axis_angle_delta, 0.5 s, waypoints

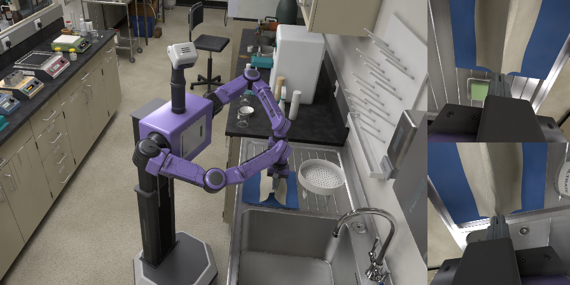R 495 145 99, 0 0 -100, 91 40 0, 2. L 411 337 97, 0 0 -100, -92 -39 0, 2. Base. Camera 866 -1101 1233, -41 71 -58, 85 52 4

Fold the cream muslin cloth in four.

right position: 0.5 0.2 3.1; rotation: -0.93 0.07 -0.35 0.2; gripper: 0.2
left position: 0.5 0.2 3.0; rotation: 0.70 0.71 0.03 0.3; gripper: 0.0
base: 0.0 0.0 0.0
